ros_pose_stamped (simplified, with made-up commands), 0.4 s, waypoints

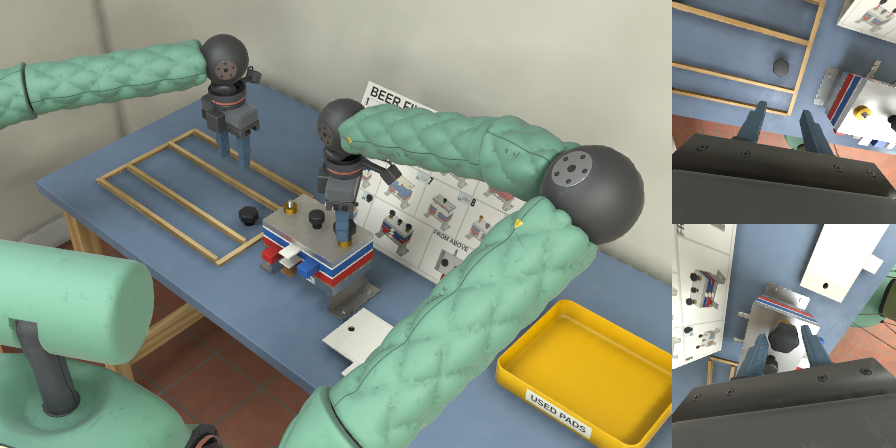R 673 -150 174, 0 0 -100, -99 -15 0, 47. L 787 112 193, 0 0 -100, -42 -91 0, 48. Camera -460 -528 1145, 73 26 -63, 32 -95 -1
right_pose: {position: {x: 0.6731, y: -0.1500, z: 0.1736}, orientation: {x: -0.760, y: 0.650, z: 0.001, w: 0.001}}
right_gripper: {position: 0.0465}
left_pose: {position: {x: 0.7870, y: 0.1116, z: 0.1935}, orientation: {x: 0.977, y: -0.213, z: -0.001, w: 0.001}}
left_gripper: {position: 0.0475}

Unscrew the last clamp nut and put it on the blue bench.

right_pose: {position: {x: 0.6731, y: -0.1499, z: 0.1730}, orientation: {x: -0.760, y: 0.650, z: 0.002, w: 0.000}}
right_gripper: {position: 0.0285}
left_pose: {position: {x: 0.7872, y: 0.1112, z: 0.1933}, orientation: {x: 0.977, y: -0.213, z: -0.001, w: 0.001}}
